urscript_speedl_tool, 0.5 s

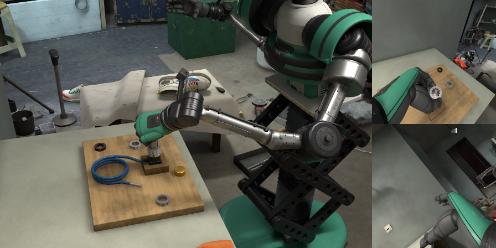R -14 489 1637, -45 0 -89, -84 -36 42, 96, tips 15 -12 123, 21 106 124, 4 106 125, -13 107 122, -28 104 102. L -87 640 1018, 2 79 62, 100 -3 -1, 19, tips 16 -23 124, 15 -69 125, 6 -45 65, -10 -42 58, -21 -41 52. Base. Camera 1583, 0 52 86, 100 0 0

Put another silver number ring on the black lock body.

speedl(in_tool([0.000, 0.000, 0.000, 0.00, 0.00, 0.00]), a=5) # right
rq_move(0) # right
set_thumb([0.000, 0.000, 0.000]) # right
set_index([0.000, 0.000, 0.000]) # right
set_middle([0.000, 0.000, 0.000]) # right
set_ring([0.000, 0.000, 0.000]) # right
set_little([0.000, 0.000, 0.000]) # right
speedl(in_tool([-0.009, 0.001, 0.010, 0.00, 0.00, 0.00]), a=5) # left
rq_move(247) # left
set_thumb([0.000, 0.000, 0.000]) # left
set_index([0.002, 0.001, 0.000]) # left
set_middle([0.000, 0.000, 0.000]) # left
set_ring([0.000, 0.000, 0.000]) # left
set_little([0.000, 0.000, 0.000]) # left
set_base([0.000, 0.000, 0.000])
